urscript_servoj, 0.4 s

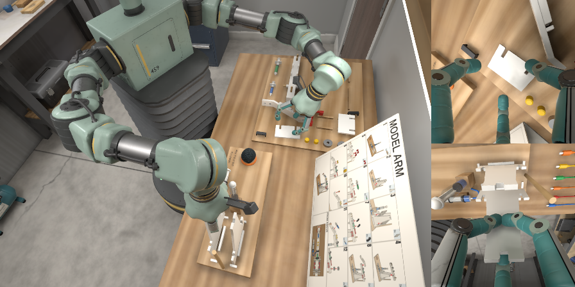R joints 109 25 -109 52 -110 118 -103, 627 -265 221, -5 -4 -100, -4 -100 4, 3, tips 0 -9 145, 7 1 144, -10 6 146. L joints 78 31 -74 70 -128 129 88, 531 187 73, -32 -21 -92, -10 98 -19, 69, tips 0 43 146, 37 -21 146, -37 -21 147. Torso joints 360. Base. Camera 839 -348 799, -49 33 -81, 69 71 -13
servoj([1.9061, 0.4419, -1.8995, 0.9122, -1.9284, 2.0530, -1.7894]) # right
rq_move(250) # right
set_thumb([0.000, -0.009, 0.145]) # right
set_index([0.007, 0.001, 0.144]) # right
set_middle([-0.010, 0.006, 0.146]) # right
servoj([1.3589, 0.5416, -1.2857, 1.2300, -2.2301, 2.2474, 1.5391]) # left
rq_move(130) # left
set_thumb([0.000, 0.043, 0.146]) # left
set_index([0.037, -0.021, 0.146]) # left
set_middle([-0.037, -0.021, 0.147]) # left
set_torso([0.360])
set_base([0.000, 0.000, 0.0000])

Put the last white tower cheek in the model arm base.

servoj([1.8772, 0.4528, -1.8847, 0.9424, -1.9333, 2.0118, -1.7471]) # right
rq_move(255) # right
set_thumb([0.000, -0.001, 0.140]) # right
set_index([-0.005, 0.000, 0.138]) # right
set_middle([0.006, -0.006, 0.135]) # right
servoj([1.3591, 0.5406, -1.2861, 1.2271, -2.2297, 2.2477, 1.5377]) # left
set_middle([-0.037, -0.022, 0.146]) # left
set_base([0.000, 0.000, 0.0003])
